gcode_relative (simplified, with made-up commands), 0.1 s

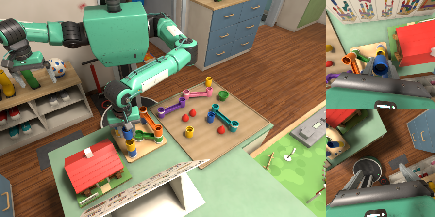R 451 -353 1071, 0 0 -100, 0 -100 0, 110. L 691 -32 935, 0 0 -100, -2 -100 0, 37. Base. Camera 1192 1 1561, -68 15 -71, 23 97 -1

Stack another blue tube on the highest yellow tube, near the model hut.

T2 G91 G1 X-0.1 Y-0.3 Z-3.1 A0.0 B0.0 C0.0 S26.8
